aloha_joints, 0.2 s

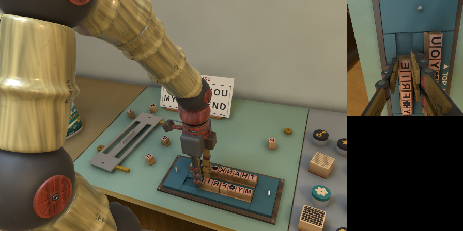R joints 26 -17 37 123 0 37 83, 332 -147 45, 0 0 -100, 95 -33 0, 21. Torso joints 135. Base. Camera -248 -199 675, 81 14 -57, 10 -99 -11
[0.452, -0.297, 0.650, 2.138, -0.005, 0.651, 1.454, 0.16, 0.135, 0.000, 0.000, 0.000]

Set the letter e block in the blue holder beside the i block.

[0.452, -0.296, 0.652, 2.138, -0.005, 0.648, 1.455, 0.14, 0.135, 0.000, 0.000, 0.000]
